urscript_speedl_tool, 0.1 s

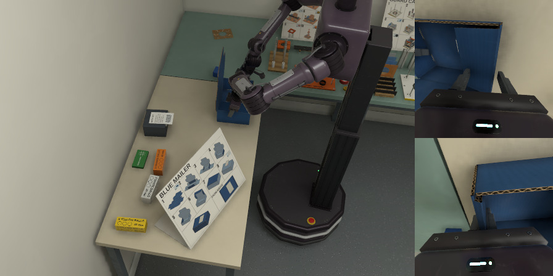R 157 1534 1690, -37 93 6, -14 1 -99, 9. L 120 1478 1465, -19 95 26, -20 22 -96, 64. Base. Camera 2382, 0 76 65, 100 0 0

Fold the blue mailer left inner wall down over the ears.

speedl(in_tool([0.000, 0.000, 0.000, 0.00, 0.00, 0.00]), a=5) # right
rq_move(245) # right
speedl(in_tool([0.025, 0.018, 0.108, -0.47, -0.28, 0.08]), a=5) # left
rq_move(117) # left
set_base([0.000, 0.000, 0.00])
